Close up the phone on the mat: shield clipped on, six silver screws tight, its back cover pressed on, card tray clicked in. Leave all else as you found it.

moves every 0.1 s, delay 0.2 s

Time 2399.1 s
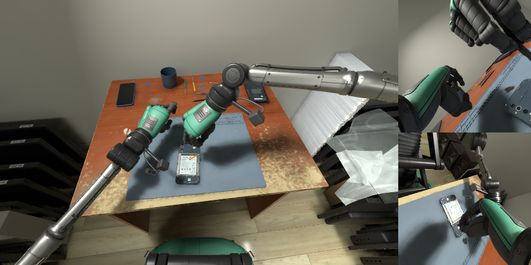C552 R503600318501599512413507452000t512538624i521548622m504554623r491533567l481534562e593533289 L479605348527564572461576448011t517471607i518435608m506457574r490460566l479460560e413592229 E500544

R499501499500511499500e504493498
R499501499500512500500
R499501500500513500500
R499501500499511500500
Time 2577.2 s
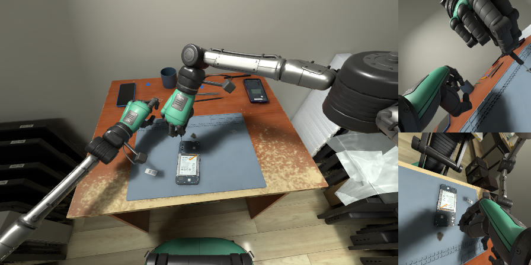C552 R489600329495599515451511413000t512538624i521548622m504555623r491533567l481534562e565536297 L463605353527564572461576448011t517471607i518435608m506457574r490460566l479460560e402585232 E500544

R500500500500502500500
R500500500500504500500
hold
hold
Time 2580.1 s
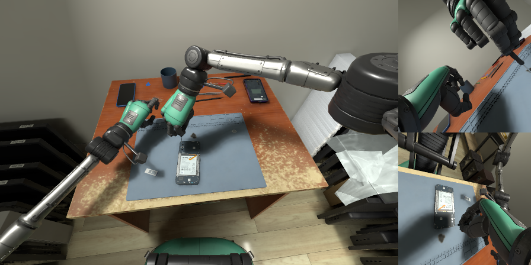C552 R489601329497599515440510420000t512538624i521548622m504555623r491533567l481534562e568536297 L463605353527564572461576448011t517471607i518435608m506457574r490460566l479460560e402585232 E500544

hold
R500500500
hold
hold
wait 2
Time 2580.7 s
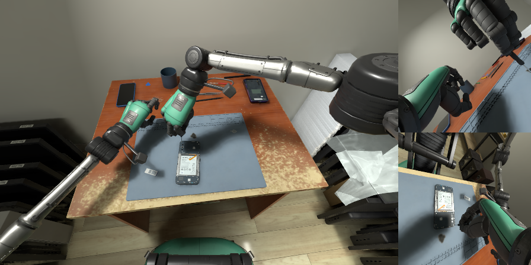C552 R489601329497599515440510420000t512538624i521548622m504555623r491533567l481534562e568536297 L463605353527564572461576448011t517471607i518435608m506457574r490460566l479460560e402585232 E500544

R500501500
hold
R501501500
hold
R501501499500504500500
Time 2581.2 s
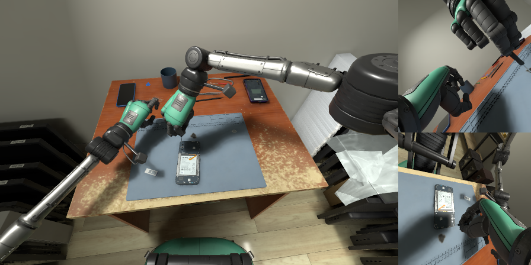C552 R489601329497599515440510420000t512538624i521548622m504555623r491533567l481534562e568536297 L463605353527564572461576448011t517471607i518435608m506457574r490460566l479460560e402585232 E500544

R500501499500508500500
R500501500500511499500
R500501500500514499500e509495499
R500501500500516500500
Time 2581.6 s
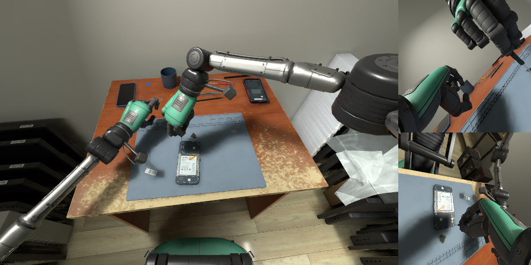C552 R489601329498599515435510425000t512538624i521548622m504555623r491533567l481534562e570536297 L463605353527564572461576448011t517471607i518435608m506457574r490460566l479460560e402585232 E500544

R499501499499516500500
R499501499499513500500
R499501499500510500500
R500501500500506500500
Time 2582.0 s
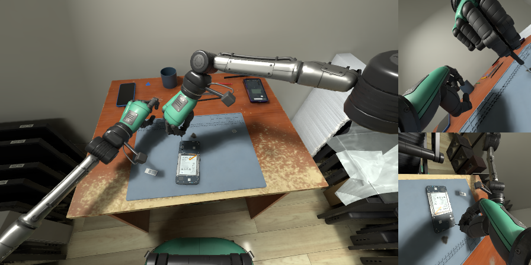C552 R489601329502599515421510440000t511538624i521548622m504555623r491533567l481534562e574534296 L463605353527564572461576448011t517471607i518435608m506457574r490460566l479460560e402585232 E500544

hold
hold
hold
R501501501500496500500
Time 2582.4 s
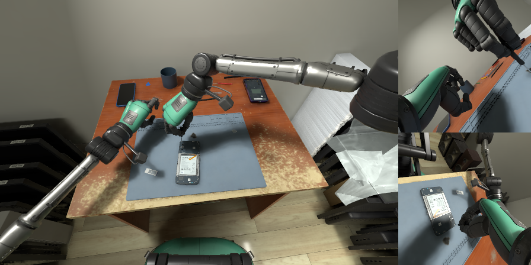C552 R488601329503599515417510445000t511538624i521548622m504555623r491533567l481534562e575534296 L463605353527564572461576448011t517471607i518435608m506457574r490460566l479460560e402585232 E500544

R501500501500492500500
R501500500500489500500
R501500500500489500500
R501499500500492500500
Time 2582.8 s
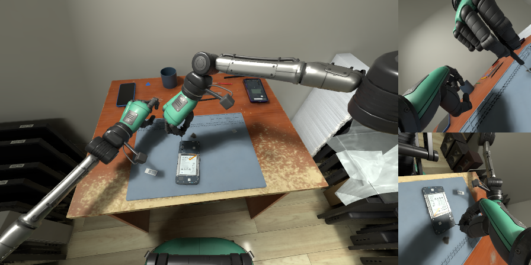C552 R489601329501599515421510440000t512538624i521548622m504555623r491533567l481534562e573535296 L463605354527564572461576448011t517471607i518435608m506457574r490460566l479460560e402585232 E500544

R500498500500494500500
R500498501501489500500e492497502
R500498501501480500500
R501498503501468500500
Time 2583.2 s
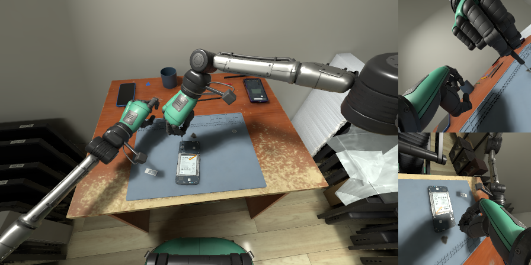C552 R489600329500599515428510431000t512538624i521548622m504555623r491533567l481534562e571535297 L463605353527564572461576448011t517471607i518435608m506457574r490460566l479460560e402585232 E500544

R501499503500461500500
R502499503500462500500e468499502
R501500502500470500500
hold
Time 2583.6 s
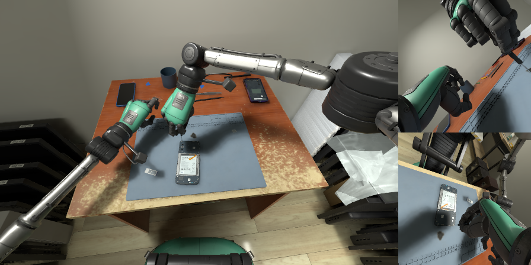C552 R489600330492599514465511407000t512538624i521548622m504555623r491533567l481534562e560536298 L463605353527564572461576448011t517471607i518435608m506457574r490460566l479460560e402585232 E500544

R500500499500497500500
R500500498500505500500
R500501498500506500500
R500501499500505500500
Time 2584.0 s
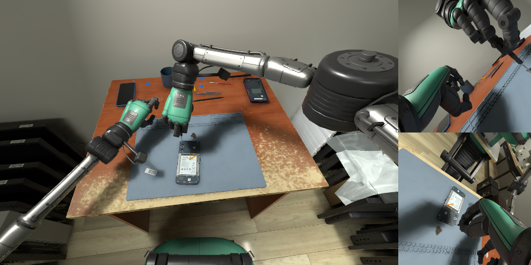C552 R489600330490599512483511402000t512538624i521548622m504555623r491533567l481534562e557536298 L463605353527564572461576448011t517471607i518435608m506457574r490460566l479460560e402585232 E500544

hold
hold
hold
R499497499501500499500
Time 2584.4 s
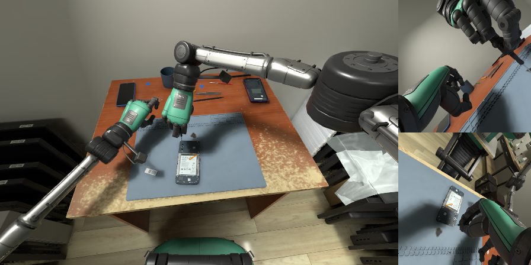C552 R489600330490599513477511403000t512538624i521548622m504555623r491533567l481534562e558536298 L463605353527564572461576448011t517471607i518435608m506457574r490460566l479460560e402585232 E500544

R499494499502501498500
R499492499501508498500
R501493499500517499500
R502495498500529500500e527495498
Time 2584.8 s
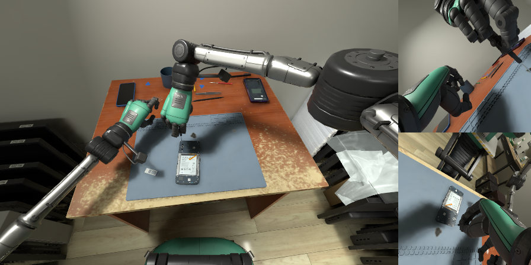C552 R489598330493599515474513404000t512538624i521548622m504555623r491533567l481534562e559535298 L463605353527564572461576448011t517471607i518435608m506457574r490460566l479460560e402585232 E500544

R503497498500537500500e534493497
R502497498500542501500
R501498498500542501500
R501496499500543500500e529488493
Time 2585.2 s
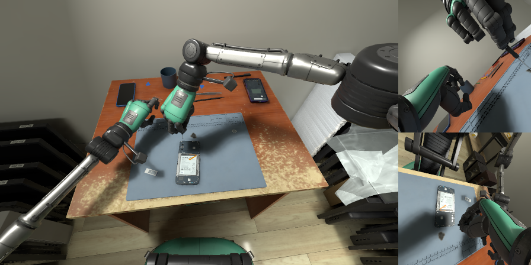C552 R490597329501599517434513426000t512538624i521548622m504555623r491533567l481534562e571533297 L463605353527564572461576447011t517471607i518435608m506457574r490460566l479460560e402586232 E500544

R501498499500543500500e523482494
R501497500500543501500
R501498500500542501500
R501497501500543500500
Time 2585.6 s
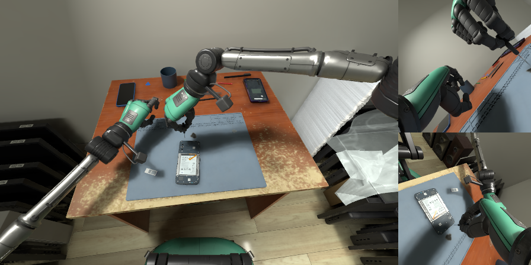C552 R490596329510599514404513476000t512538624i521548622m504555623r491533567l481534562e581527294 L463605353527564572461576448011t517471607i518435608m506457574r490460566l479460560e402585232 E500544

R500497500500543500500e498471498
R500497500500543501500
R501497501500543501500
R502498502499543500500
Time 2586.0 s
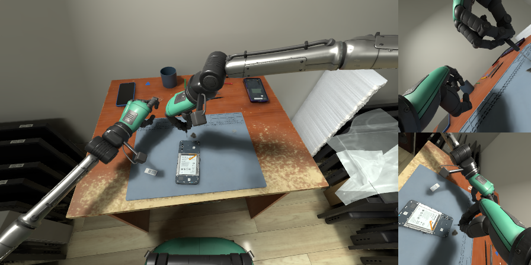C553 R491595329516599507407512534000t512538624i521548622m504555623r491533567l481534562e581516293 L463604353527564572461576448011t517471607i518435608m506457574r490460566l479460560e402585232 E500544

R502498503499543500500e485491503
R501498503500543500500
R502497502501543500500 L500498500
R502498502500543500500e478498505 L500489499
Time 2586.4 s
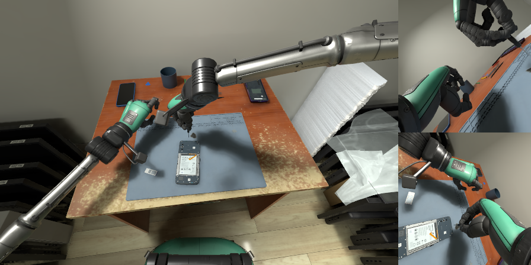C552 R492595329516599495447513584000t512538624i521548622m504555623r491533567l481534562e576512294 L463605353527564572461576448011t517471607i518435608m506457574r490460566l479460560e402585232 E500544

R503498503500543500500 L501477499
R504498503500543500500 L505470497496500497500
R505498502500540501500e479504504 L511471493492500494500
R508499500499526505500e497502501 L520482487486500490500
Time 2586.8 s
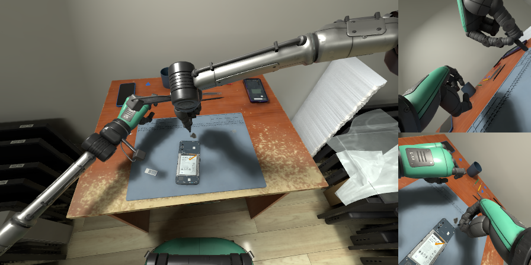C552 R493594330511599489496512599000t512538624i521548622m504555623r491533567l481534562e568513296 L464598353527564571462575446011t517471607i518435608m506457574r490460566l479460560e399583233 E500544

R512500498500509510500 L527495484482499487500e499498506
R519501497502498517500 L532502482479499485500
R524501496502495523500 L533504481479499484500
R527502494502495526500 L532505481478499484500
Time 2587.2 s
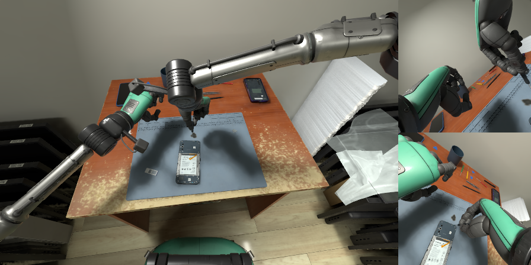C553 R497594330496599488516513598000t512538624i521548622m504555623r491533567l481534562e575513295 L474594346538574556475566429011t517471607i518435608m506457574r490460566l479460560e398581236 E500544

R527502494502494526500 L531505482478499484500
R526503494503494526500 L531505482479499484500
R525503495503495526500e555520459 L531506481479500484500
R526504494503495526500 L531506481478500484500
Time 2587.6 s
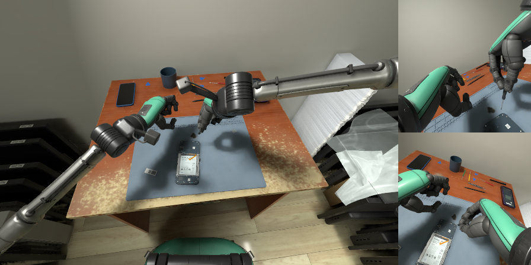C552 R506595328462592489503513599000t512538624i521548622m504555623r491533567l481534562e601521283 L487596338555577533489546412011t517471607i518435608m506457574r490460566l479460560e403586237 E500544

R525504495502495525500 L530505482478499484500
R521503495502495521500 L531506482478499485500
R515501497502497515500 L530507482479499485500
R508500499501498508500 L525506485483499487500
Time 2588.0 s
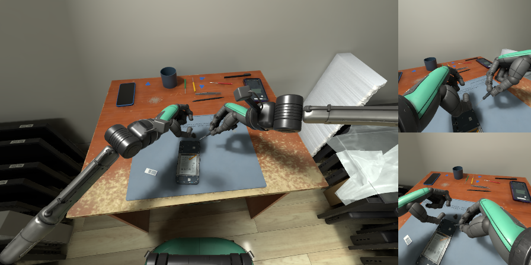C552 R514595325434574488492509599000t512538624i521548622m504555623r491533567l481534562e617528267 L500598330571570511497519402011t517471607i518435608m506457574r490460566l479460560e411590238 E500544

L517504489488500491500
R499500500500500501500 L509502494493500495500
hold
R500500499
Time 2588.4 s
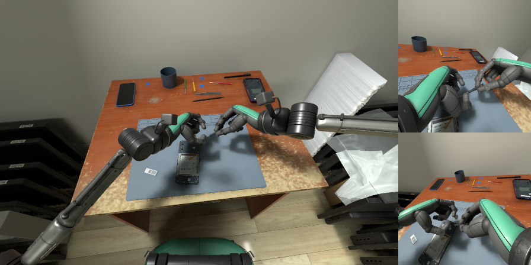C552 R516595325429569488490507599000t512538624i521548622m504555623r491533567l481534562e619529264 L508600325580560500499500400011t517471607i518435608m506457574r490460566l479460560e416593237 E500544

hold
hold
L502502500
L504504500
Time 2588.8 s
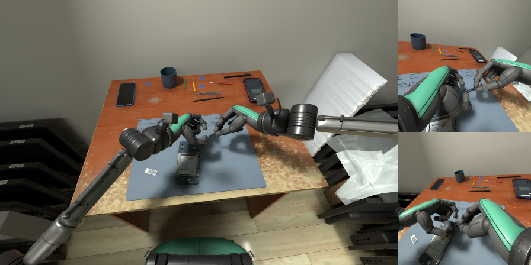C552 R516595325429569488491507599000t512538624i521548622m504555623r491533567l481534562e619530264 L508600324580560499500500400011t517471607i518435608m506457574r490460566l479460560e417593237 E500544

L507506500
L508508500
L508508500
L507506500
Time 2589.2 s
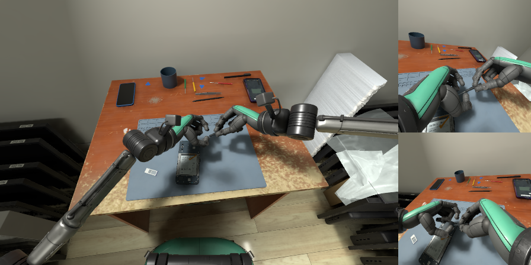C552 R516595325429569488491507599000t512538624i521548622m504555623r491533567l481534562e619530264 L511602324580560499499500400011t517471607i518435608m506457574r490460566l479460560e419594237 E500544

L505504499
L503503499
hold
L501500500
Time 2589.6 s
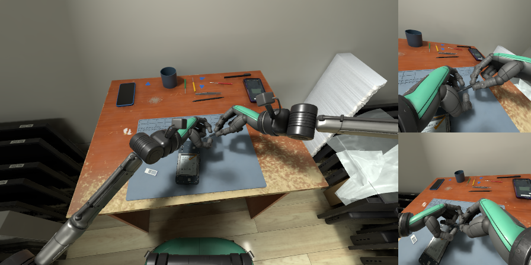C552 R516595325429569488491507599000t512538624i521548622m504555623r491533567l481534562e619530264 L513604324580560499499500400011t517471607i518435608m506457574r490460566l479460560e420595237 E500544

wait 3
Lt500495500i500505500
hold
Li500505500
Li501506500
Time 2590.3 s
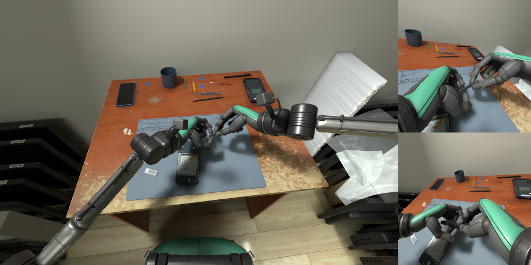C552 R516595325429569488491507599000t512538624i521548622m504555623r491533567l481534562e619530264 L513604324580560500500500400007t517469607i518437608m506457574r490460566l479460560e421595237 E500544

Lt500499500i501506500
Lt500499500i501506500
Lt500497500i500506499
Lt500497500i500500499
